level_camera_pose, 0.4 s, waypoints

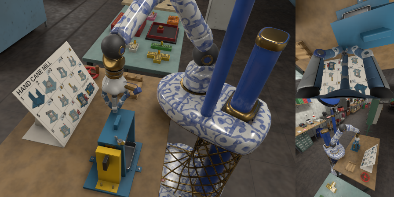R -74 589 635, 1 100 2, -83 2 -56, 12, tips 0 -15 145, 11 6 145, -12 8 145. Base. Camera 807, 5 65 76, 100 -8 0
R481647409501600502417502444012t500500500i500500500m500500500 B500500500

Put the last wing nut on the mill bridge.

R482648409501600502417502445012t500499500i501500500m499500500
